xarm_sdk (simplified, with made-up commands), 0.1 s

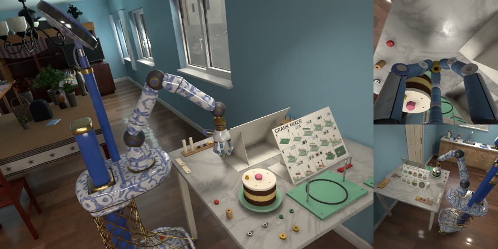R 455 -221 179, 1 0 -100, 99 16 1, 12, tips 0 -13 145, 13 7 146, -12 7 145. Base. Camera -65 -1195 876, 31 86 -41, 90 -40 -16
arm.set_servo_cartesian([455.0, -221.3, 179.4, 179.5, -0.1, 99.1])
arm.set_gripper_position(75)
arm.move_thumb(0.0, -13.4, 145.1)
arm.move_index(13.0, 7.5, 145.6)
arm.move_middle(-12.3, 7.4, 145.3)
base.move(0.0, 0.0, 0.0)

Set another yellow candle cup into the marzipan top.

arm.set_servo_cartesian([455.2, -221.2, 179.2, 179.5, -0.1, 99.1])
arm.set_gripper_position(0)
arm.move_thumb(0.0, -6.5, 141.7)
arm.move_index(3.7, 2.1, 140.6)
arm.move_middle(-3.4, 3.1, 141.5)
base.move(3.6, -12.3, 1.5)
